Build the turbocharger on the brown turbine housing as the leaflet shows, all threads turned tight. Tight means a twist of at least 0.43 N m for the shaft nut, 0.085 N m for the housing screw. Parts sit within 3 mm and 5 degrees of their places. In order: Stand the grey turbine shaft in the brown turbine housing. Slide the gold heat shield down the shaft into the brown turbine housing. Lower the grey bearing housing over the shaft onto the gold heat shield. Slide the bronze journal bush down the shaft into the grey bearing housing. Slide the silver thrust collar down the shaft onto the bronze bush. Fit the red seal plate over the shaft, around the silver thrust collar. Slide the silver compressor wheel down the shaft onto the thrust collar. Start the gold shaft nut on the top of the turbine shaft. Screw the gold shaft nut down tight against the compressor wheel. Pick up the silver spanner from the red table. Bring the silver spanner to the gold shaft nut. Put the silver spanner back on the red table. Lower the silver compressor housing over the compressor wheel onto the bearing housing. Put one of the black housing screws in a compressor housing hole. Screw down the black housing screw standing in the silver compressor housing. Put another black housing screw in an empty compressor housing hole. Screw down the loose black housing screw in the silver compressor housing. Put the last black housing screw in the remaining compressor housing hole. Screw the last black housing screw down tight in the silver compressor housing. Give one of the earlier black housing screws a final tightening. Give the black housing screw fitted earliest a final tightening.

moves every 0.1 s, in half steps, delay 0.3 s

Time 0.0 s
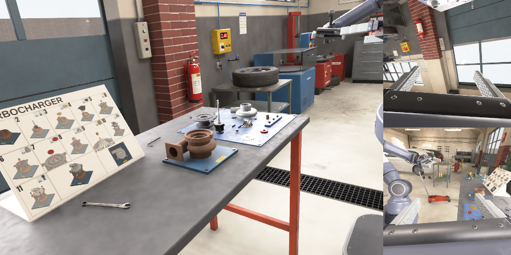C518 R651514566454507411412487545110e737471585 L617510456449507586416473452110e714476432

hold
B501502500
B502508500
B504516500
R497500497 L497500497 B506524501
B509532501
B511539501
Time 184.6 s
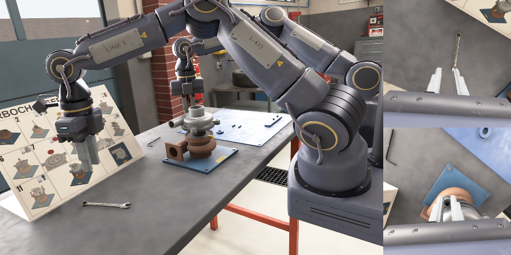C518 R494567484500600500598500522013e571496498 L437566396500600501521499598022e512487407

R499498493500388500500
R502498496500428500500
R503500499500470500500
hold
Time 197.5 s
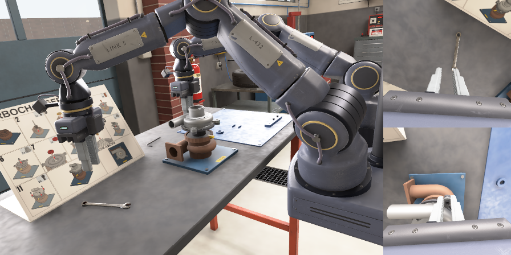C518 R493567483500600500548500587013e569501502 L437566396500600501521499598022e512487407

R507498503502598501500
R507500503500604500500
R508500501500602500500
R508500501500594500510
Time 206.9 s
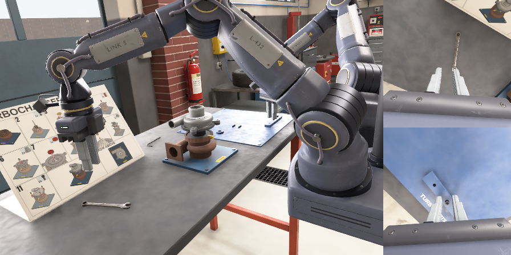C518 R581593537500600500461500592020e643488523 L437566396500600501521499598022e512487407

hold
R503498499500500500480
hold
hold
hold
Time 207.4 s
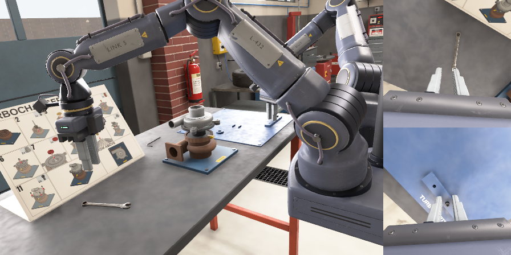C518 R581594537500600500461500592020e642488524 L437566396500600501521499598022e512487407

hold
hold
hold
hold
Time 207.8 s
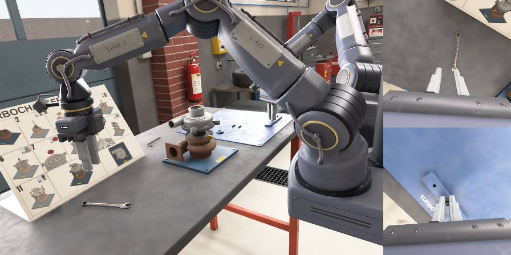C518 R581594537500600500461500592008e642488524 L437566396500600501521499598022e512487407

R501470498
R499440497
R495412491500494500500
R485400483500486500500
R467404465500472500500
R451420445500456500500e490488487
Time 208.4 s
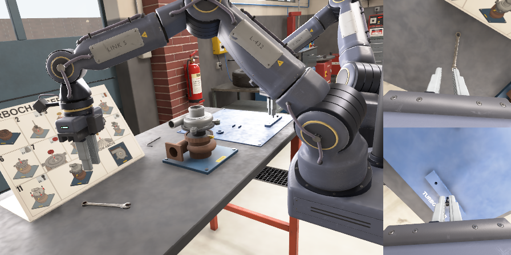C518 R581584536500600500460500592008e644483518 L437566396500600501521499598022e512487407

R438444431500444500500
R430460423500438500500
R425468419500436500500
R427470422498436499500
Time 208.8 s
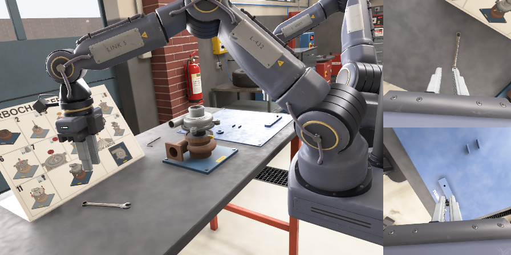C518 R571568527500600500437500577008e643479514 L437566396500600501521499598022e512487407

R427472422497436501500
R428472422499436502500
R429470421499436502500
R429470421500436500500
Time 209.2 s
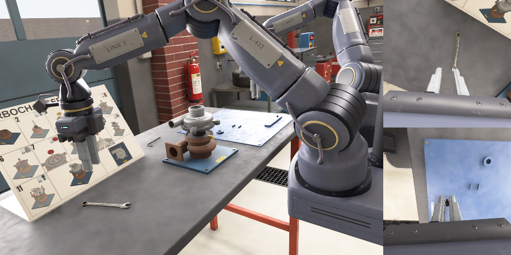C518 R556561510500600500409500541008e631483520 L437566396500600501521499598022e512487407

R428470422500438500500
R427470420500436500500
R427470420499436502500
R427470420499434502500
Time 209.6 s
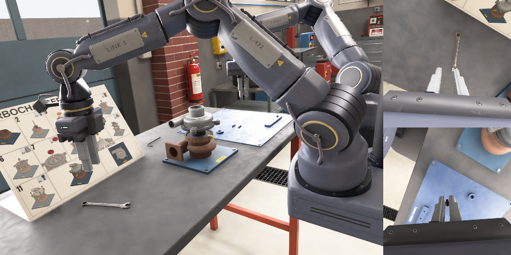C518 R541555494500600500400500497008e613488523 L437566396500600501521499598022e512487407

R428472422501436503500
R428472422502438501500
R428470422500438500500
R427470420500434500500
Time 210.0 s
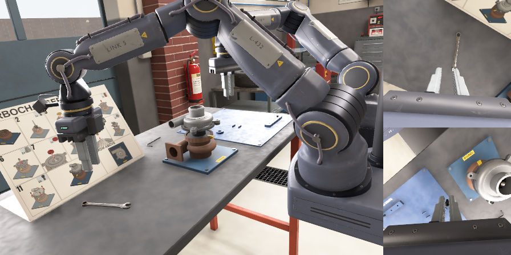C518 R525549478500600500412500452008e593493518 L437566396500600501521499598022e512487407

R428474422499436502500
R432482424499438502500
R441506434499446502500
R451534447499454502500
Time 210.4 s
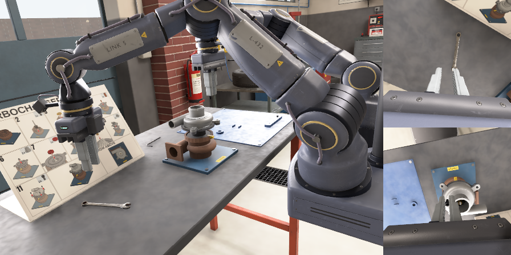C518 R510544462501600500442500419008e574498505 L437566396500600501521499598022e512487407

R470558468499470502500
R485570483499484502500
R498568495
R503556499
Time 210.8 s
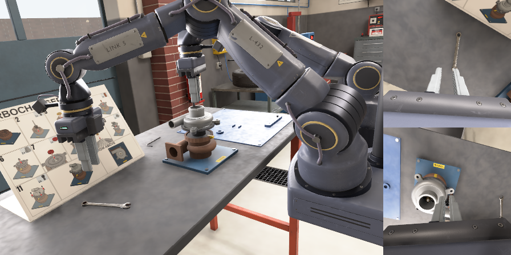C518 R499549451501600500471500404008e563504495 L437566396500600501521499598022e512487407

R502532501
R502512501
hold
hold
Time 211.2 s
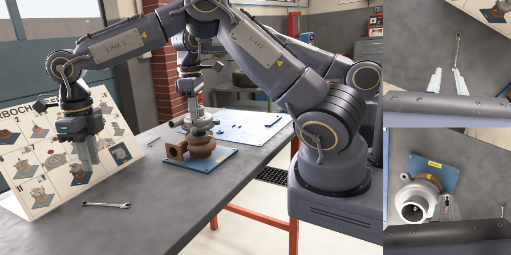C518 R499561450500600500473500404008e561509497 L437566396500600501521499598022e512487407

hold
hold
R506498502
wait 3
R501508498
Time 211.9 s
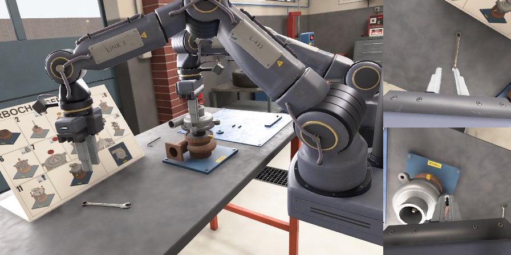C518 R499561450500600500473500404008e562509497 L437566396500600501521499598022e512487407

R501516498
R500522500
R502518501
R502512501
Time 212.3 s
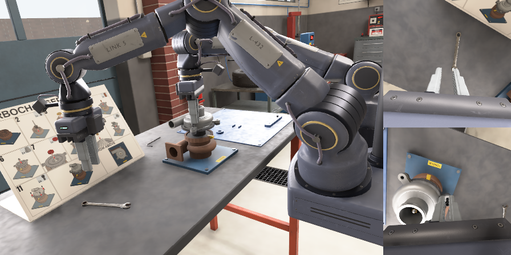C518 R499563450500600500473500404008e561510497 L437566396500600501521499598022e512487407

hold
R503500499
hold
R503500499500502500505
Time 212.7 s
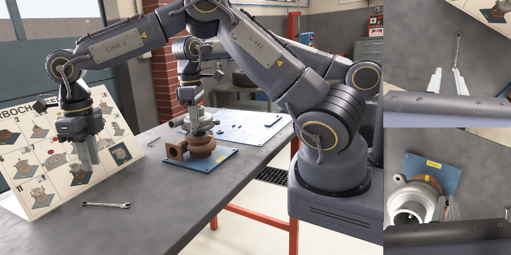C518 R499566450500600500473500404008e561511498 L437566396500600501521499598022e512487407

R503500499500510500500
R503500499500524500500
R502500496500560500500
R500500496500596500500
R498500495500616500500
R497500497500620500500
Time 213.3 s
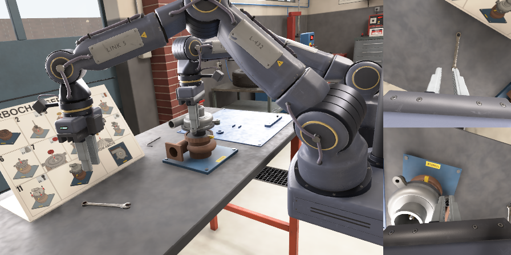C518 R498566450500600500462500408008e561510497 L437566396500600501521499598022e512487407

R496500498500618500500
R496500498500620500500
R496500500500618500500
R497500503500618500500
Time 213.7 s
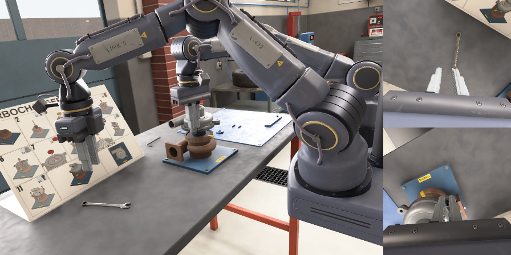C518 R497566449500600500407500463008e561507494 L437566396500600501521499598022e512487407

R497500503500620500500
R498500506500620500500
R500500506500618500500
R501500507500620500500
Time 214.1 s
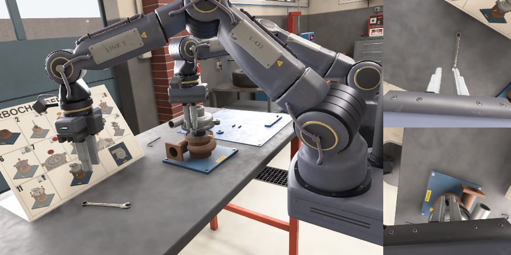C518 R496566449500600500411500545008e562503491 L437566396500600501521499598022e512487407

R501500507500620500500
R503500508500610500510
R505500504500562500505
R504500502500506500500
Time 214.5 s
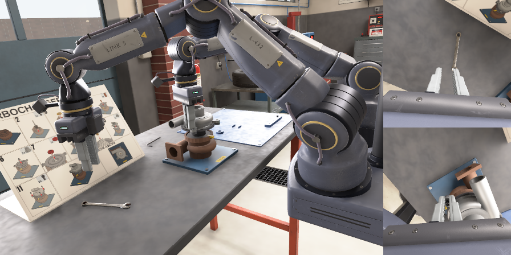C518 R495566450500600500474500597008e563500489 L437566396500600501521499598022e512487407

R503500497500444500500
R504500495500402500500
R505500493500384500500
R507500494500378500500
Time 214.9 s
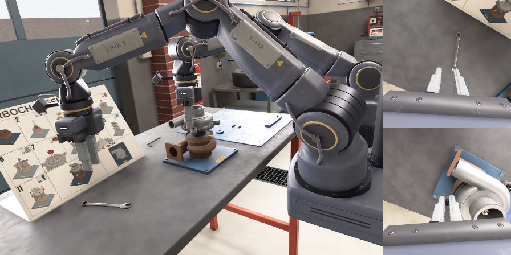C518 R495566451500600500504500600008e563499489 L437566396500600501521499598022e512487407

R509500493500376500500
R509498495500380500500
R510500498500382500500
R509500499499380502500
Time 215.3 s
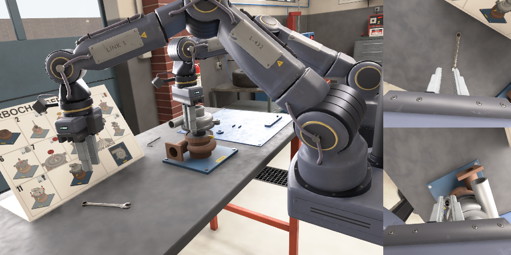C518 R495566449500600500431500572013e562503491 L437566396500600501521499598022e512487407

R511498500499382502500
R510498502500382500500
R510500502500380500500
R508502506500378500500
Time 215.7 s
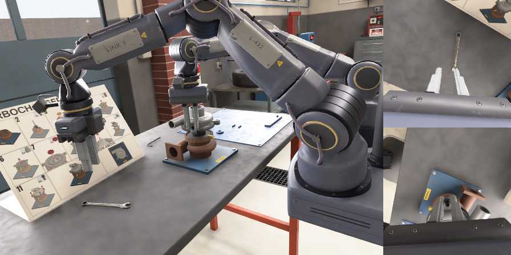C518 R497566449500600500400500497013e561507494 L437566396500600501521499598022e512487407

R508500508500380500500
R507498505500388500493
hold
R504498500500496500500
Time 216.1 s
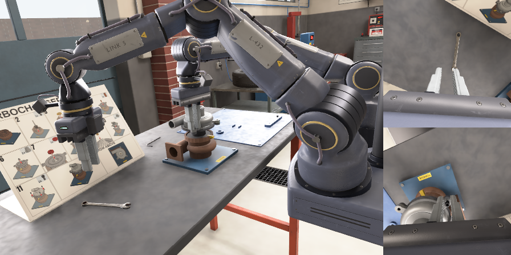C518 R498566450500600500435500424013e561510497 L437566396500600501521499598022e512487407

R502498496500556500500
R500498496500596500500
R498498495500616500500
R497498497500620500500
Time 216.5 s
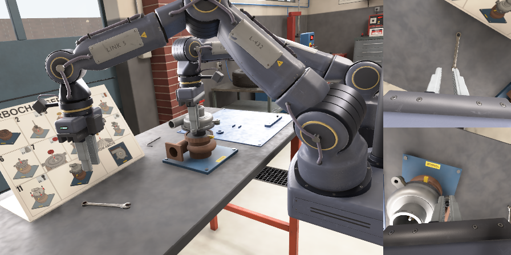C518 R498566450500600500462500407009e561511497 L437566396500600501521499598022e512487407

R497498497500622500500
R496498498500622500500
R496498500500620500500
R495498502500620500500
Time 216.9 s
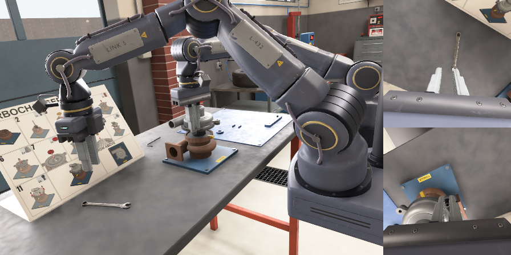C518 R497567449500600500407500462009e561507495 L437566396500600501521499598022e512487407

R497498503500618500500
R496498505500618500500
R498498506500620500500
R500498506500620500500
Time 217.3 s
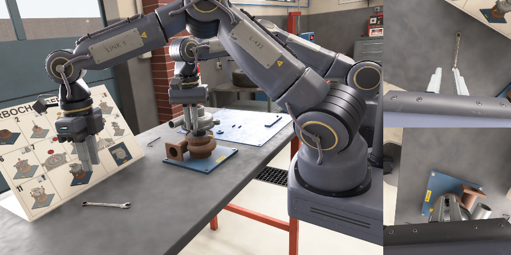C518 R496567449500600500410500544009e562504492 L437566396500600501521499598022e512487407

R500498506500620500500
R501498507500610500500
R502498505500572500500
hold
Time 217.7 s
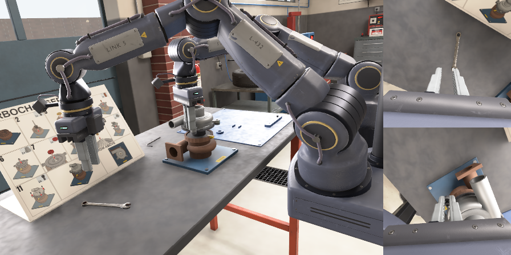C518 R495567450500600500474500597009e563501489 L437566396500600501521499598022e512487407

hold
R502498501500500500500
R502498501500498500505
R502498501500490500500
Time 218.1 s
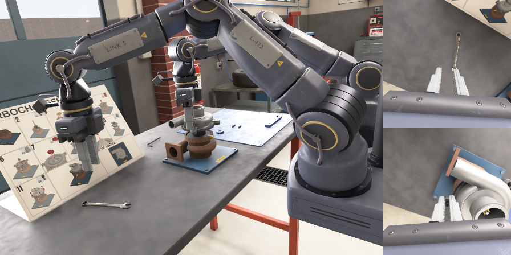C518 R495567451500600500516500599009e564499489 L437566396500600501521499598022e512487407

R503498499500474500500
R503498497500438500500
R504498495500404500500
R505498493499384502500
R507498494499382502500
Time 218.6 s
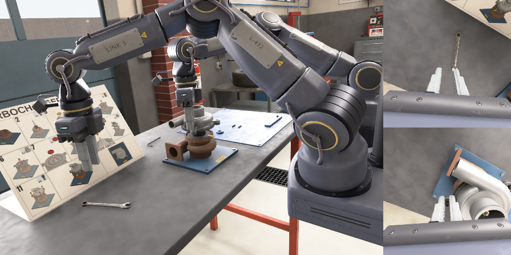C518 R495566451500600500504500600014e563500489 L437566396500600501521499598022e512487407

R509498495500378500500
R510500498502380501500
R510500498500382500500
R510498498500380500500
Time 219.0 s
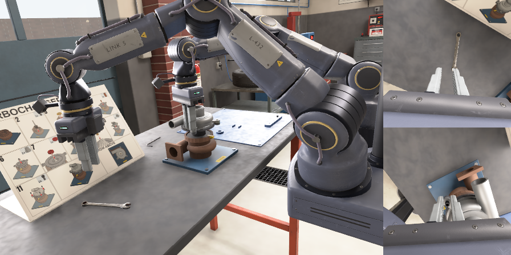C518 R495566450500600500431500572014e562504492 L437566396500600501521499598022e512487407

R511498500500380500500
R511498500500380500500
R510500502500378500500
R509500504500382500500
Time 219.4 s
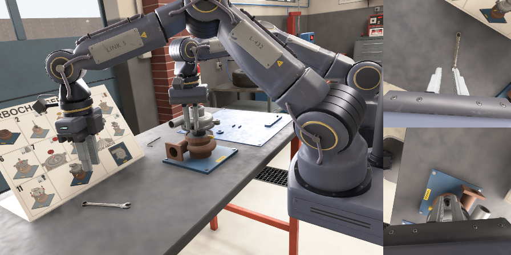C518 R497566449500600500400500498014e561507494 L437566396500600501521499598022e512487407

R508498508500380500500
R506498507500390500493
hold
R504500500500494500500
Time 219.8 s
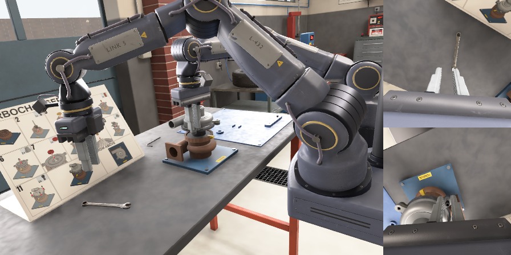C518 R498566450500600500436500424014e561510497 L437566396500600501521499598022e512487407

R502498496500556500500
R500498496500596500500
R498498495500618500500
R497498497500620500497
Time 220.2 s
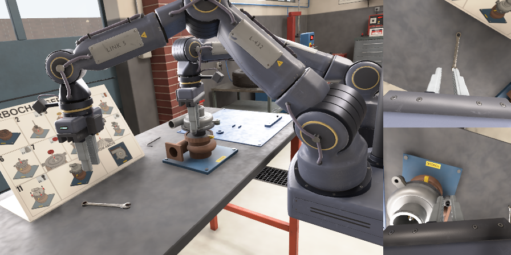C518 R498567450500600500462500407009e561511497 L437566396500600501521499598022e512487407

R496498498500622500500
R496498500500620500500
R496498500500618500500
R495496502502620501500
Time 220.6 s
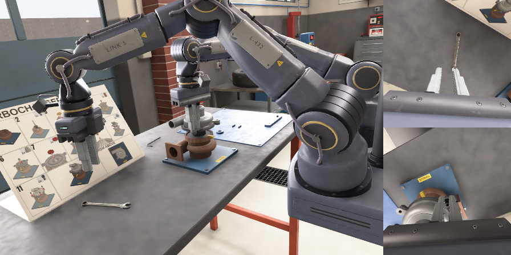C518 R497567449500600500407500463008e561508495 L437566396500600501521499598022e512487407

R496496505502622501500
R496496505500620500500
R497496507500622500500
R499496508502620501500
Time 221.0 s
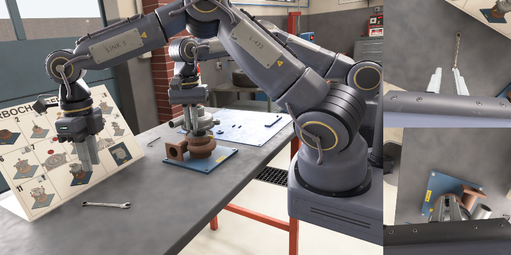C518 R496567449500600500410500544008e562504492 L437566396500600501521499598022e512487407

R501496509502618501500
R503496508500610500505
hold
R504496502502504501500
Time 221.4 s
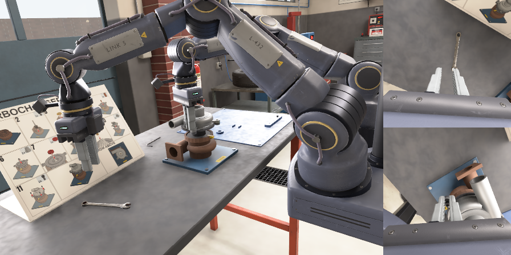C518 R495567450500600500473500596008e563501490 L437566396500600501521499598022e512487407

R503498497502444501500
R503500493500402500500
R505500493500382500500
R507500494500380500500
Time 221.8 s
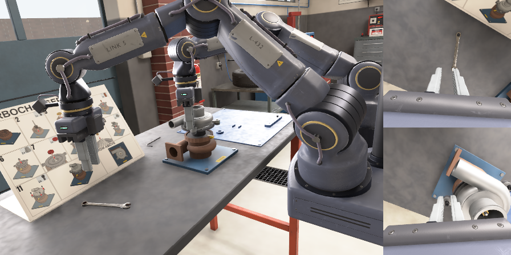C518 R495566451500600500505500600013e563500489 L437566396500600501521499598022e512487407

R509498495500378500500
R510500496500380500500
R510500498500380500500
R509498499499380502500
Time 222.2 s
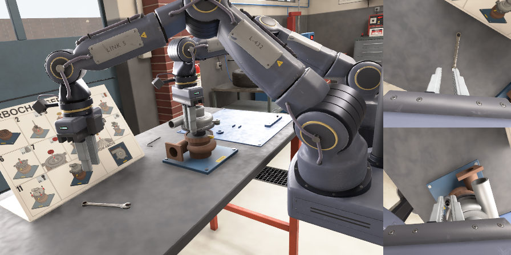C518 R495566450500600500431500572013e562504492 L437566396500600501521499598022e512487407

R511498500500380500500
R513498501500380500500
R510498502500378500500
R508498506500378500500
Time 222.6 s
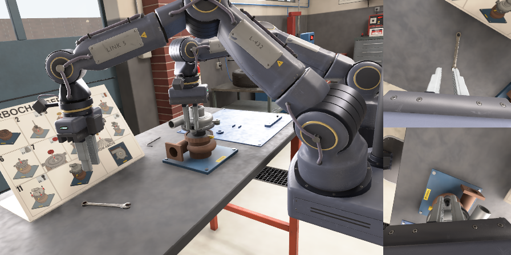C518 R497566449500600500400500498013e561507495 L437566396500600501521499598022e512487407

R508500506500380500500
R506500507500388500500
R505498504500426500500
hold
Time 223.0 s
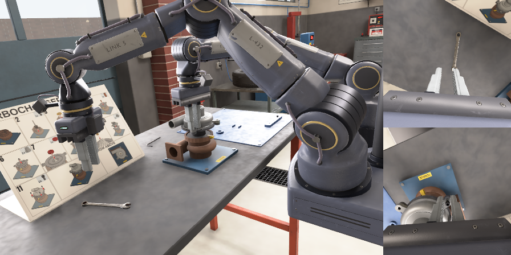C518 R498566450500600500435500424013e561511497 L437566396500600501521499598022e512487407

R504498502500496500500
hold
hold
R503498499500510500493
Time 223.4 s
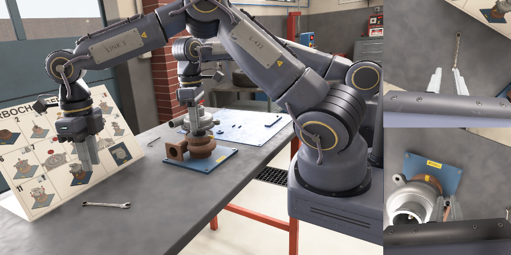C518 R499566450500600500474500404013e561512498 L437566396500600501521499598022e512487407

R503498499500526500500
R502498496500562500500
R500498496500596500500
R498498495500616500500
R497498497500620500500
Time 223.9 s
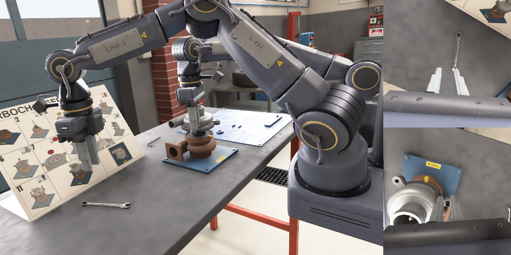C518 R499566450501600500462500408013e561511498 L437566396500600501521499598022e512487407

R496498498502618501500
R496498500502620501500
R495498502500620500500
R497498503500620500500
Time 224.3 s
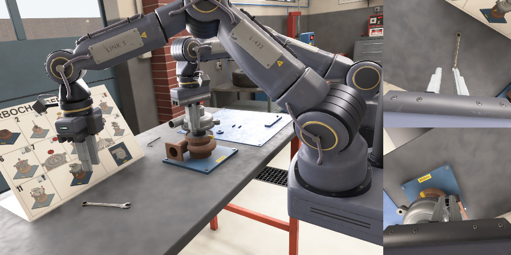C518 R497566449500600500407500463008e561508495 L437566396500600501521499598022e512487407

R496498505500620500500
R498498506502620501500
R499498508502618501500
R499498508500620500500
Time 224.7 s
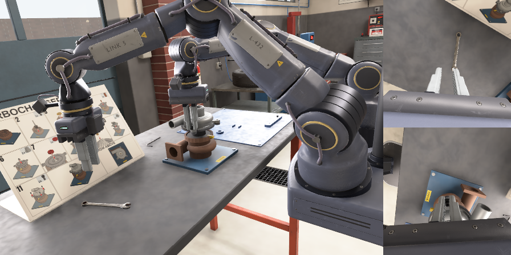C518 R496566449500600500411500545008e562504492 L437566396500600501521499598022e512487407

R501498509500618500500
R503498508500610500505
R502498505500562500500
R504498502502504501500
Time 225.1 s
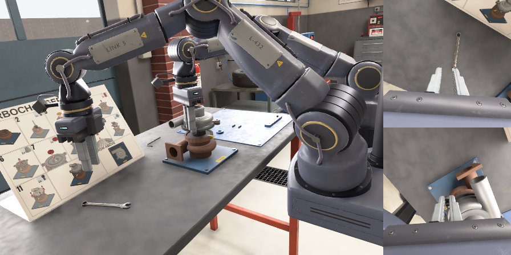C518 R495567450500600499474501597008e563501490 L437566396500600501521499598022e512487407

R503498497502444501500
R505498493500402500500
R505500493500384500500
R507500494500378500500
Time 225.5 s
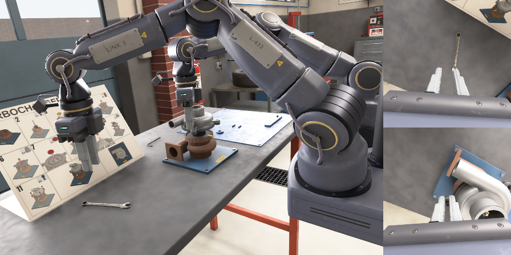C518 R495566451500600500504500600013e563500490 L437566396500600501521499598022e512487407

R509498495500380500500
R509498495500380500500
R510498496500380500500
R510498498500380500500
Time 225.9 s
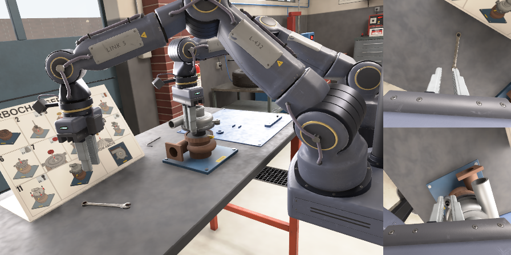C518 R495566450500600500431500573013e562504492 L437566396500600501521499598022e512487407

R510498502500380500500
R510500502500378500500
R509500504499378502500
R509498504500382500500
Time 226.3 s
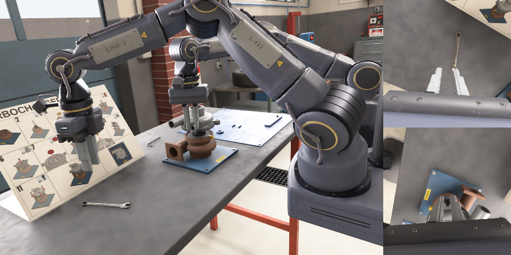C518 R497566449500600500400500498013e561507494 L437566396500600501521499598022e512487407

R508498506500380500500
R507498505500390500493
R505500504
R504498502500494500500
